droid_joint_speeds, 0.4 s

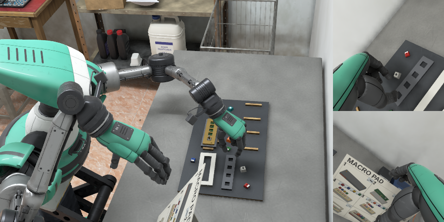R joints 138 54 -62 91 -92 114 -145, 469 -279 387, 0 0 -100, 100 0 0, 96, tips 15 -12 123, 21 106 124, 4 106 125, -13 107 122, -28 104 102. L joints 94 40 -66 99 62 -79 36, 615 95 75, 0 0 -100, -95 32 0, 14, tips 15 -25 125, 15 -65 126, 6 -44 74, -10 -41 66, -21 -39 59. Torso joints 146. Base. Camera 743 -859 1077, -25 72 -65, 97 24 -10

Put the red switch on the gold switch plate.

[0.01, 0.00, 0.00, -0.01, 0.00, 0.01, 0.00, 0.00, 0.000, 0.000, 0.000, 0.000, 0.000, 0.000, 0.000, 0.000, 0.000, 0.000, 0.000, 0.000, 0.000, 0.000, 0.000, 0.12, -0.46, -0.09, -0.60, 0.12, 0.19, -0.45, 1.00, 0.004, -0.034, -0.010, 0.006, 0.031, -0.009, 0.000, 0.000, -0.007, 0.000, 0.000, -0.005, 0.000, -0.001, -0.003, -0.002, 0.000, 0.000, 0.000]
